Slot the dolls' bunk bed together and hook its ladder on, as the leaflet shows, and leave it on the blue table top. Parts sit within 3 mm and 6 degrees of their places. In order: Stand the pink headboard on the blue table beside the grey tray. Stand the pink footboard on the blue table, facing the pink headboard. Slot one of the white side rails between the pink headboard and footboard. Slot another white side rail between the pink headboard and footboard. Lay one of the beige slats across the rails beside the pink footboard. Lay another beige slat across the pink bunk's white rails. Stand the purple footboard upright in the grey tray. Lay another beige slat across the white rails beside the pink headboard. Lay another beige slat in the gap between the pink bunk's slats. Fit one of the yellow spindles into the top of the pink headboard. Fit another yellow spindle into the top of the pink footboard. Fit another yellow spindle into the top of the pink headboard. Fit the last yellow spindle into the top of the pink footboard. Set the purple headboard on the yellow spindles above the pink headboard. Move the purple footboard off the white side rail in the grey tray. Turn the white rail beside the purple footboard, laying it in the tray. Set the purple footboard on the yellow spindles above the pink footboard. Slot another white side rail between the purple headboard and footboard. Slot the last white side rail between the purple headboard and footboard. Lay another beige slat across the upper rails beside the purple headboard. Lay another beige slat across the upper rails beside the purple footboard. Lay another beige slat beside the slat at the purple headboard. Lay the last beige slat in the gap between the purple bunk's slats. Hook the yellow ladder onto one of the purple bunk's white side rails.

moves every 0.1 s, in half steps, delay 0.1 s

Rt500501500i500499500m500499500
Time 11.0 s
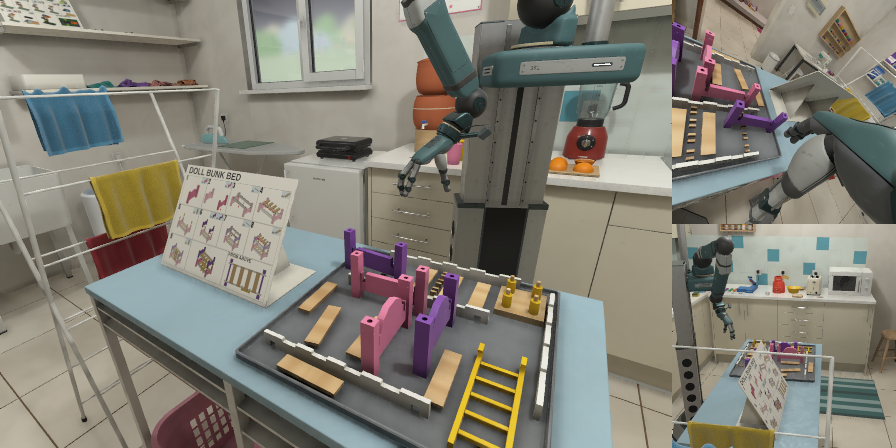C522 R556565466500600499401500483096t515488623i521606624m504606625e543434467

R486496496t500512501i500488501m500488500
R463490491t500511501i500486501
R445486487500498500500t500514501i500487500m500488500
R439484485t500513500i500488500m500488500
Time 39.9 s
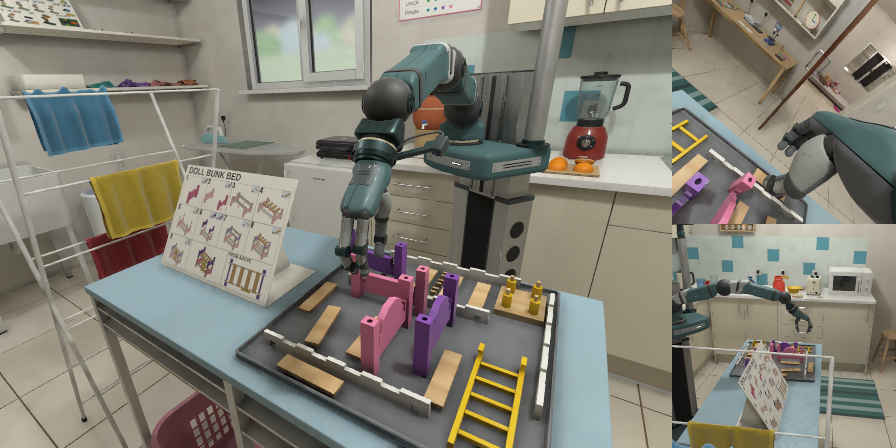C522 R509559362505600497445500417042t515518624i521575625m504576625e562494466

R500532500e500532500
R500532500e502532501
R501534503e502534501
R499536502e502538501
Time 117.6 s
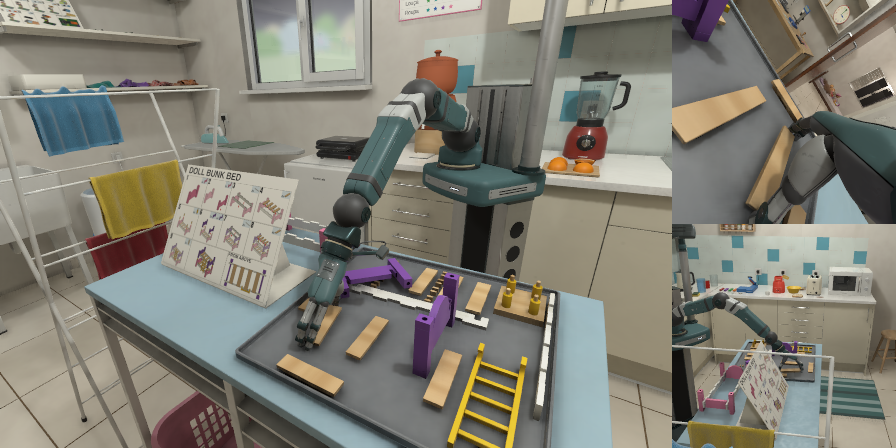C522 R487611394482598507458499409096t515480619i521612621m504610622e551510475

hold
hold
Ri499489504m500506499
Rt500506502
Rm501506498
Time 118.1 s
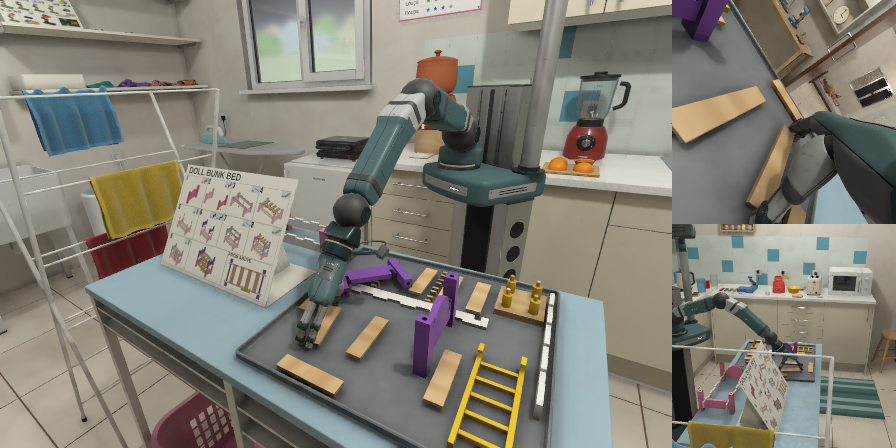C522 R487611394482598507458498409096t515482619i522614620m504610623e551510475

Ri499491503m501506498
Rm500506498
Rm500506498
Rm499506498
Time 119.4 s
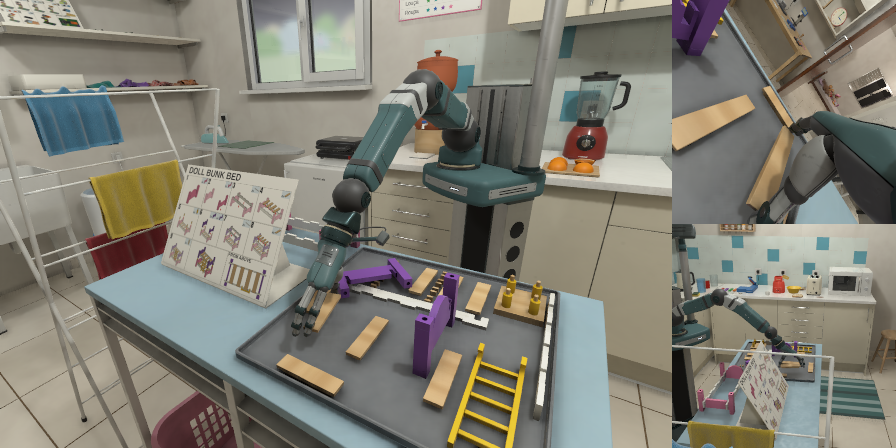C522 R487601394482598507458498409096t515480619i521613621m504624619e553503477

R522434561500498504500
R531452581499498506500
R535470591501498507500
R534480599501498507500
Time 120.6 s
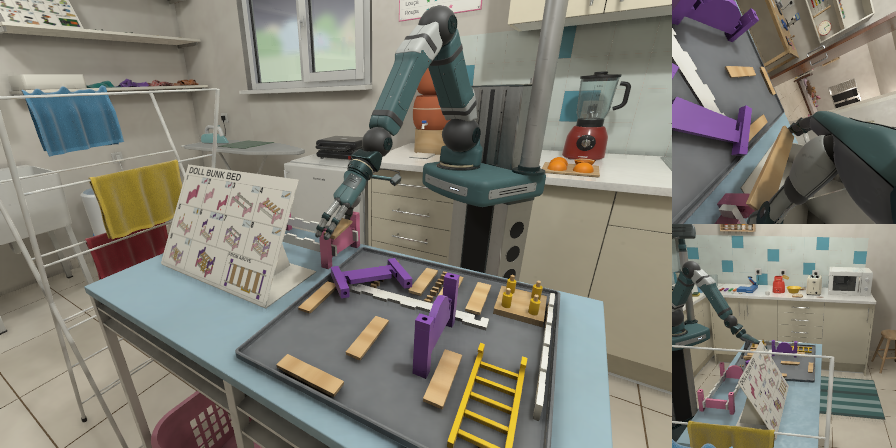C522 R496581450462592509457491410096t515480619i521613621m504624619e569466510

R448496597506510516500
R443496593506510516500
R437498591507512514500
R433498587509512515500
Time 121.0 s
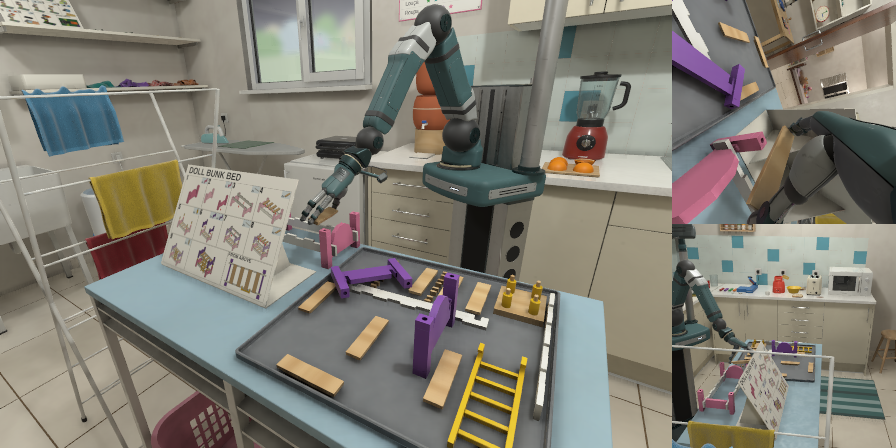C522 R486580471453587516452490413096t515480619i521613621m504624619e567465517

R429500585509510515500
R428500582509510515500
R426500582509510515500
R427500580512510514500
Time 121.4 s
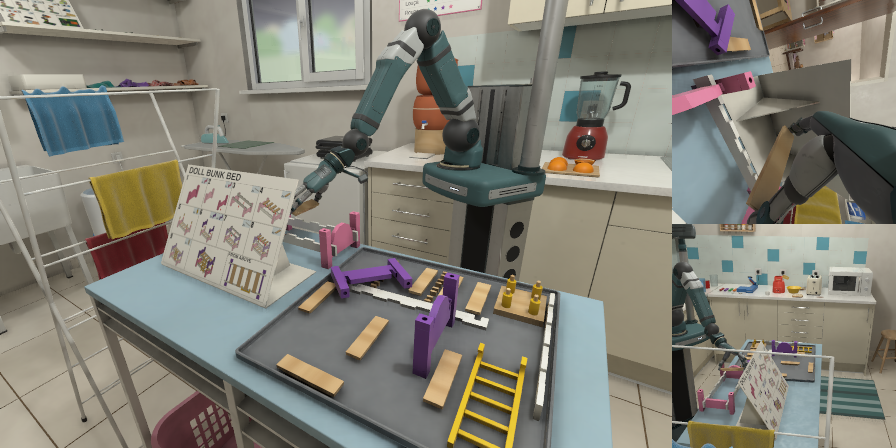C522 R471579488446580525446490416096t515480619i521613621m504624619e561467521

R427504580512510514500
R432516573510508513500
R441528562511506511500
R463546541506504507500
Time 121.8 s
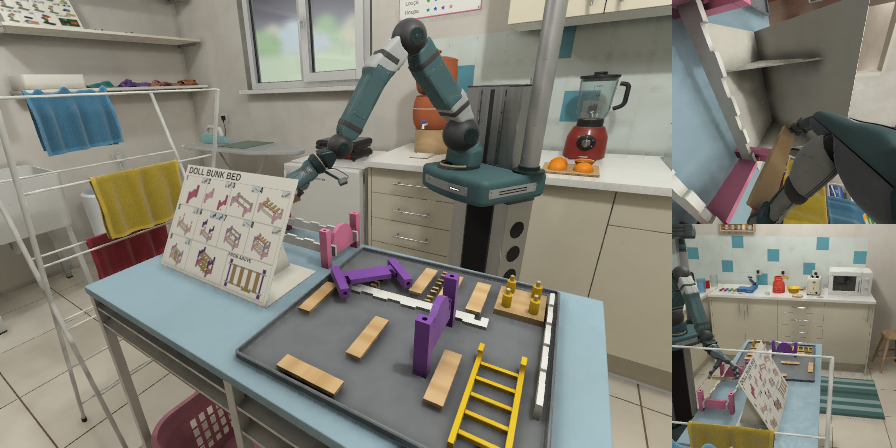C522 R456580505441572535441491420096t515480619i521613621m504624619e553472525

R482560521503502503500
R494556508
R499542502
R500522500
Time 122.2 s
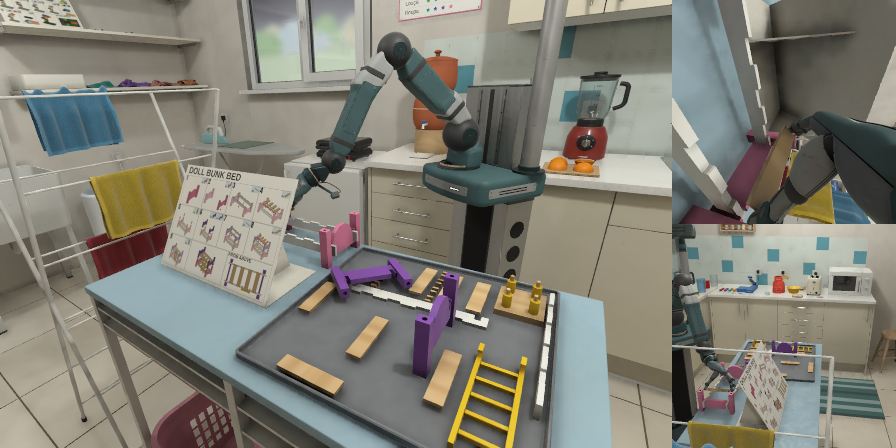C522 R450592511439570538440492420096t515480619i521613621m504624619e543480525

hold
hold
hold
R501508498499500502500
R501514498500500504500
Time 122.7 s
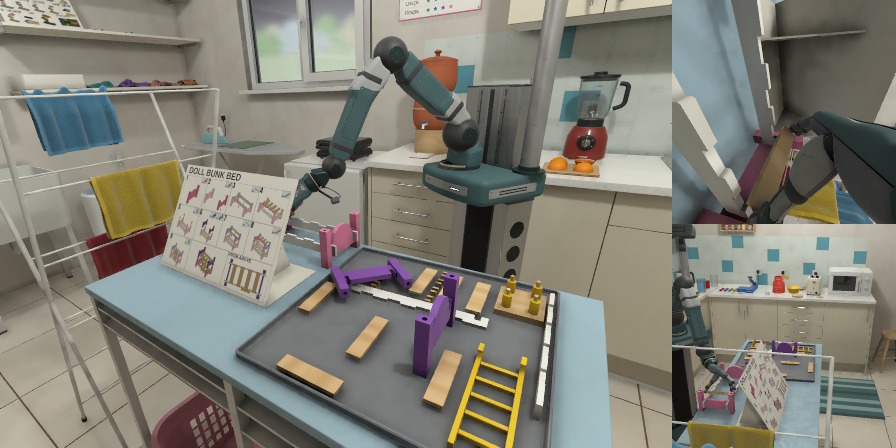C522 R450594511439569538440491420096t515480619i521613621m504624619e541482524

R500516500
R500512500500500500500
R502506501501500498500
R502504501
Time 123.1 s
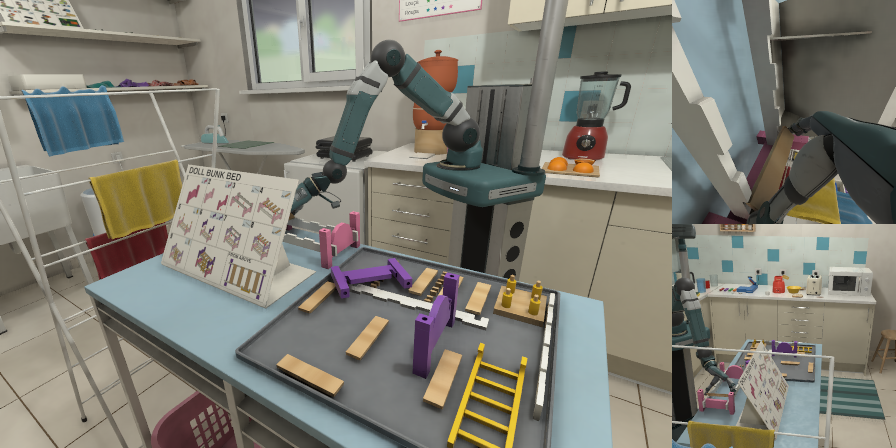C522 R450597511438568538440490420096t515480619i521613621m504624619e539484524

R499502502502500496500
R499502502
R500502500501500498500
R501502498502500496500
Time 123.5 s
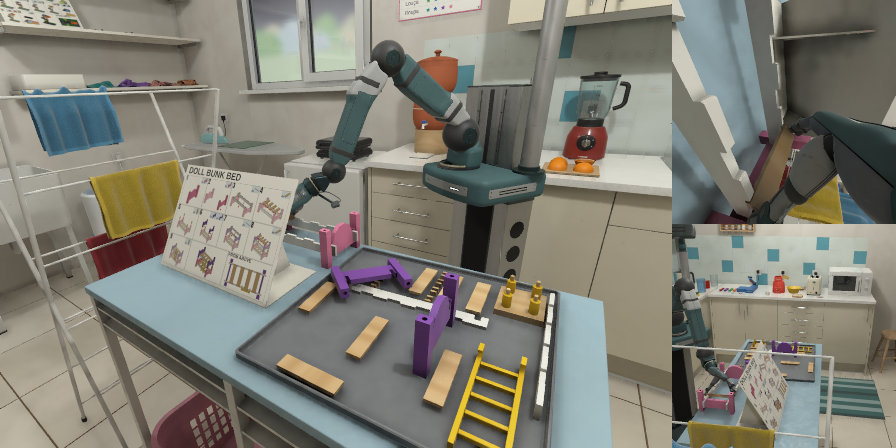C522 R450598511439569539440492420096t514480619i521613621m504624619e539484524

hold
R500500500499500497500
R500500500499500497500
R500502500501500498500
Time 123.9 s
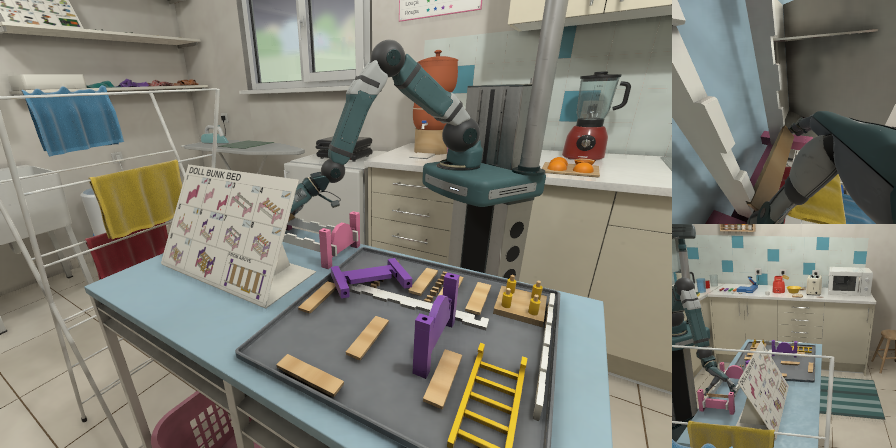C522 R451598511441570539440494420096t514480618i521613621m504624619e539483524

R500502500501500498500
R500502500499500497500
R501506498499500497500
R501508498
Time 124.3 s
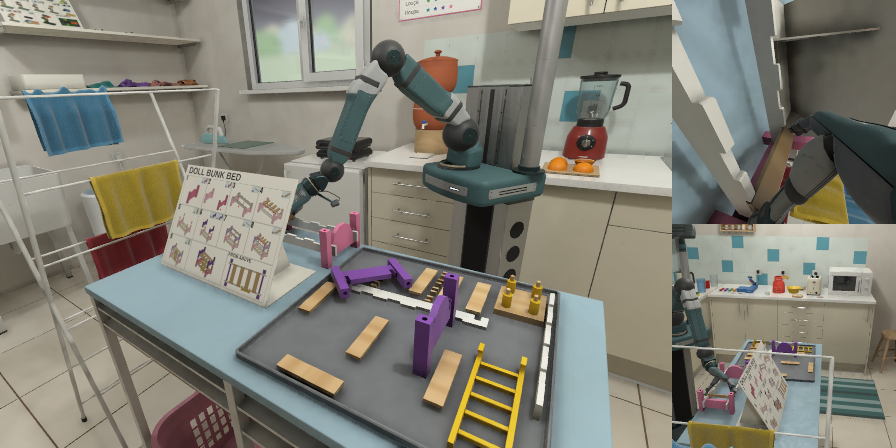C522 R451599511442571539440495420096t514480618i521613621m504624619e539484524

R498510499
R500510500
R500506500
hold
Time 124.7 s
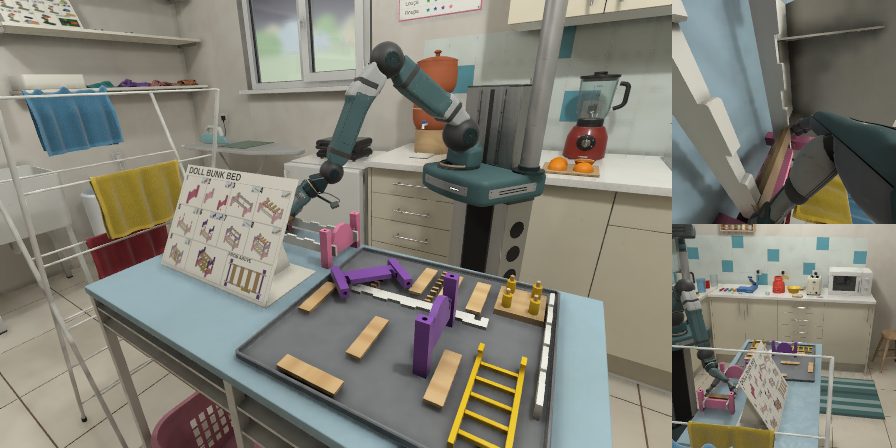C522 R450601511442572539440495420096t514480618i520612621m504624619e538485524

hold
Rt501504501i500496501m500502499
Rt501500500i501500500m500501500
Rt502498499i500502499m500502499
Rt501497499i500503499m500502498
Rt501498499i500502499
R499500502
Rt499500499
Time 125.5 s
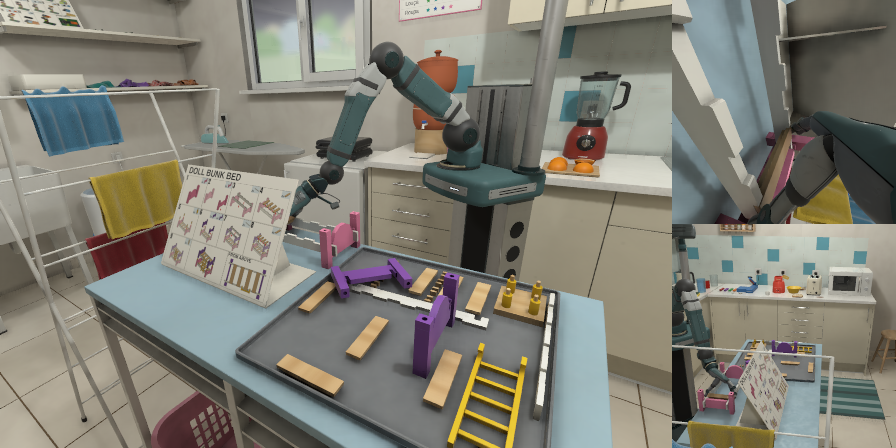C522 R450601511442572539440496420096t514477617i520615619m504627616e538485524

Rt500501501i501502498m500496501
Rt500501500m500495501
Rt501500500m500494501
Rm500496501
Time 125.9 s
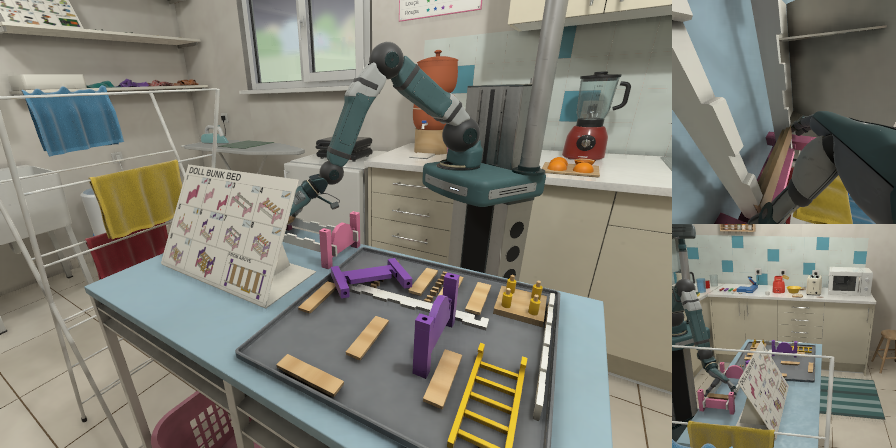C522 R450601511442572539440496420096t514477617i521617617m504623617e538485524

hold
Rm500498501
R500486500
R500464500m500498500
R506452496t501499500
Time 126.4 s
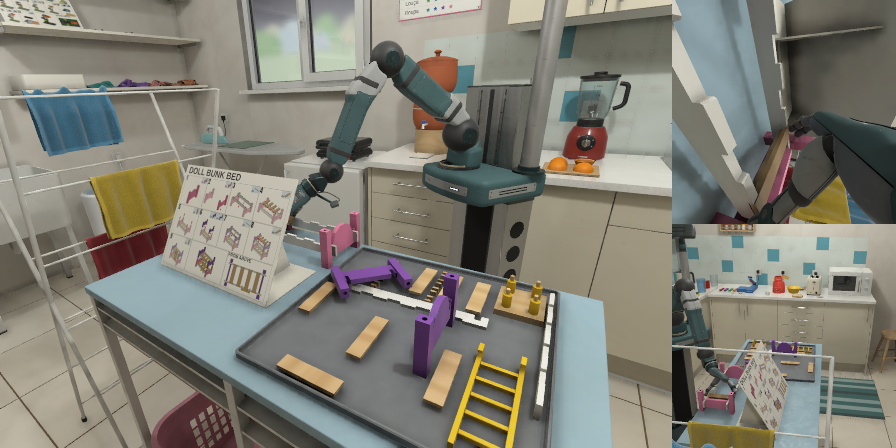C522 R450599511442572539440495420096t515477617i521617617m504619618e539484524

R513450486496500498500
R524458469493498495500
R543470449489498491500
R558476431485496489500
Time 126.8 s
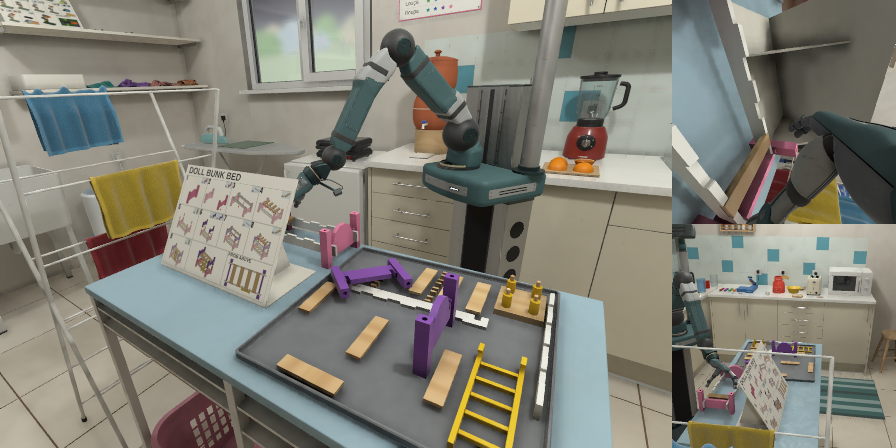C522 R455589506444574536441494420096t515476617i521617617m504618618e546477524

R563480423486496487500
R562482420486496487500
R562484420485496485500
R561486417487496486500
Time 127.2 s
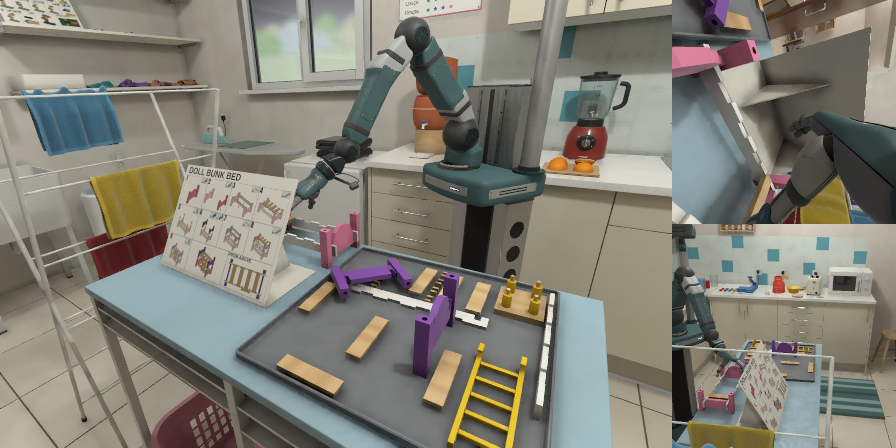C522 R468585489450583525443490419096t516476617i521617617m504618618e555471520

R560488415487494486500
R558490410487494484500
R554492408487494484500
R551494406489494485500
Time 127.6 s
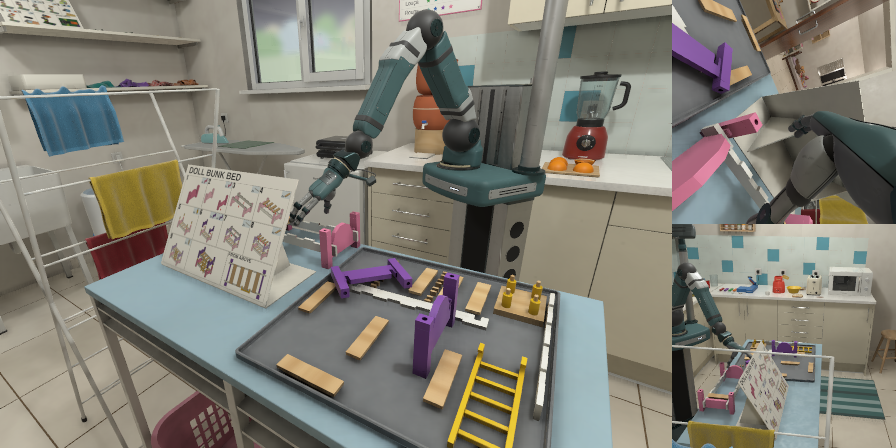C522 R481583470459590515445489417096t516476617i521617617m504618618e562468516

R548498403489494485500
R546502402489496485500
R542504401490496483500
R539504399492496483500
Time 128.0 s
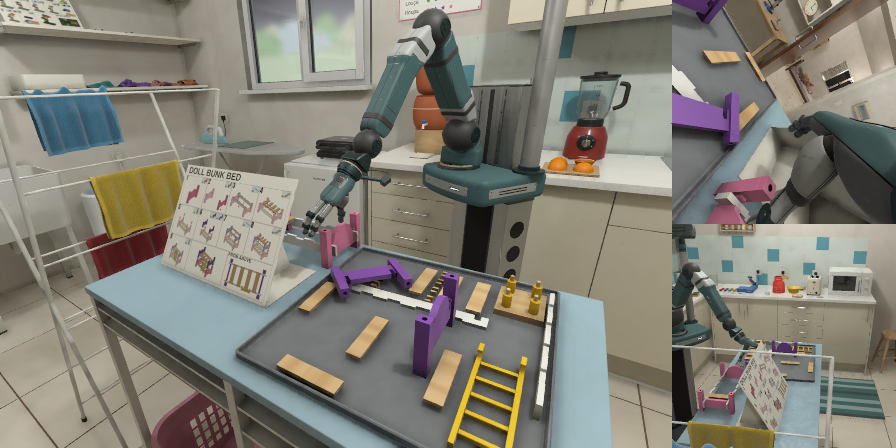C522 R491583450469595507446489416096t516476617i521617617m504618618e565468509

R537508398492498483500
R535510398492498483500
R530512398494500484500
R529514397494500484500
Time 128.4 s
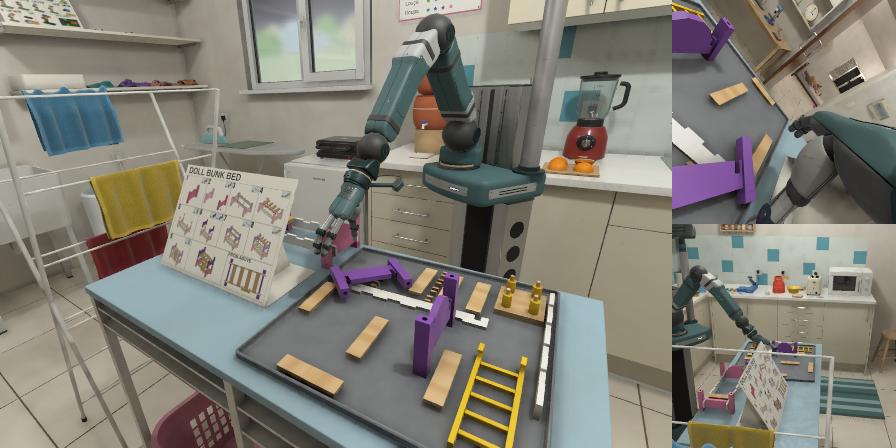C522 R499585428482598502446491416096t516476617i521617617m504618618e565473500

R525516395496500485500
R522518396495502487500
R522518398495504487500
R521522400497504486500
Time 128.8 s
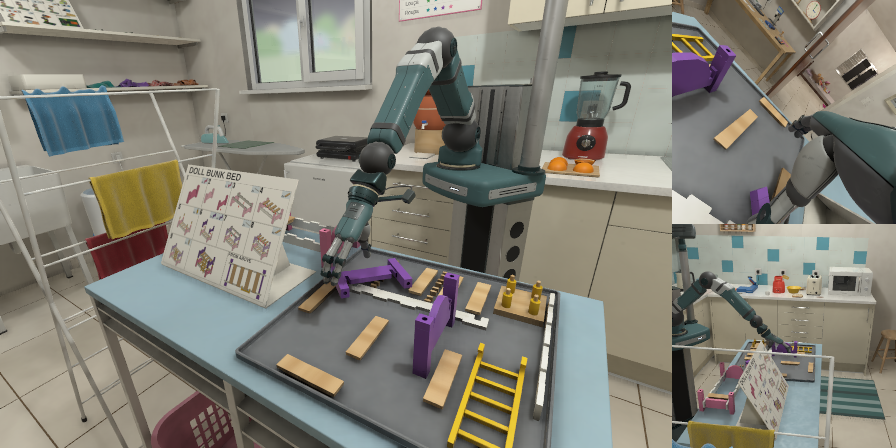C522 R504589405493600499444495417096t516476617i521617617m504618618e563482488

R523528401497504486500
R517540418496504490500
R510554446496502494500
R506556470497502497500
